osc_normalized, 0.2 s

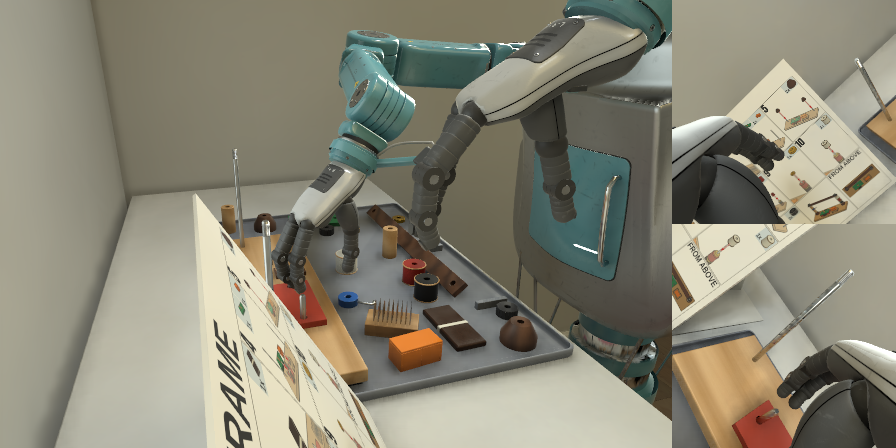R 570 54 97, 0 -1 -100, 93 37 0, 64, tips 15 7 124, 21 87 126, 4 86 125. L 502 306 257, 0 0 -100, -100 0 0, 96, tips 15 12 123, 21 -106 124, 4 -106 125. Base. Camera 709 595 384, -26 -89 -37, -96 28 -1

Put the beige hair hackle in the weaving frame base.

[-0.095, 0.053, 0.003, 0.010, 0.004, 0.231, -0.33, 0.000, 0.000, 0.000, 0.000, 0.000, 0.000, 0.000, 0.000, 0.000, 0.000, 0.000, 0.000, 0.000, 0.000, 0.000, -1.00, 0.000, 0.000, 0.000, 0.000, 0.000, 0.000, 0.000, 0.000, 0.000, 0.000, 0.000, 0.000]
